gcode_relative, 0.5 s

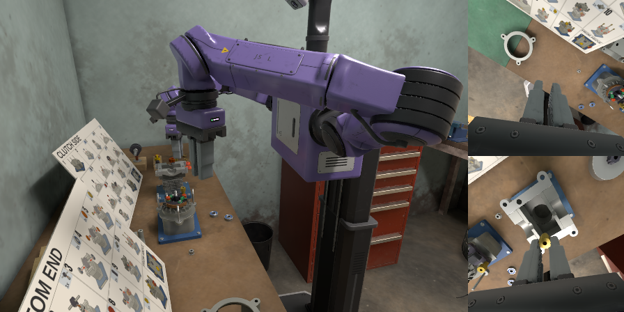R 477 -213 165, 0 0 -100, -30 -95 1, 16. L 421 329 317, 0 0 -100, 48 -88 0, 13. Base. Camera 451 849 534, -16 -93 -34, -98 18 -1

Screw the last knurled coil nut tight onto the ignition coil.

T1 G91 G1 X20.8 Y86.5 Z1.9 A-0.1 B-0.5 C47.2 S0.0
